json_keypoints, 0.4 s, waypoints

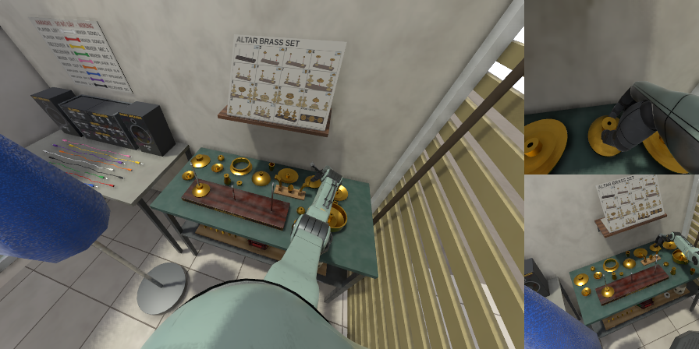R 749 -469 46, 43 25 -87, 50 -87 0, 12, tips 20 35 148, 20 80 150, 8 52 86, -13 48 77. Base. Head -12 46. Camera 109 -18 832, 67 -15 -72, -21 -98 0
{"arm": {"points": [697.6, -498.8, 150.6, 741.5, -455.4, 46.5, 757.4, -483.2, 46.5], "thumb": [19.6, 35.0, 148.4], "index": [20.2, 80.0, 149.8], "middle": [8.3, 52.1, 86.3], "ring": [-13.3, 48.2, 76.6]}, "base": [0.0, 0.0, 0.000], "head": [-0.215, 0.810]}

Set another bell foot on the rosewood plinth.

{"arm": {"points": [699.9, -482.3, 174.8, 746.9, -443.3, 71.0, 757.1, -460.5, 71.0], "thumb": [21.5, 56.7, 141.8], "index": [23.3, 58.5, 143.3], "middle": [8.3, 52.4, 80.1], "ring": [-13.3, 49.4, 71.5]}}
